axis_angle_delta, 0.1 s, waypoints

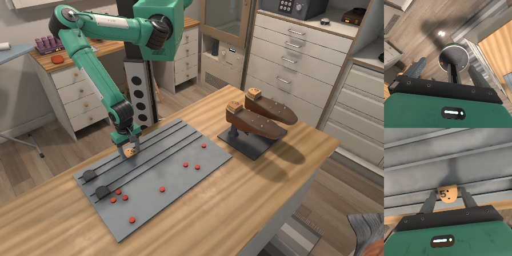R 26 -694 31, -1 0 -100, -65 -76 0, 63. L 416 184 371, 0 0 -100, 0 -100 0, 110. Base. Camera 376 -1391 797, -9 75 -65, 99 12 0

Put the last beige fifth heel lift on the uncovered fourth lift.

right position: 0.0 0.0 0.0; gripper: 3.7
left position: 0.0 -0.1 0.0; rotation: 0.60 0.80 0.05 0.1
base: 0.0 0.1 0.0
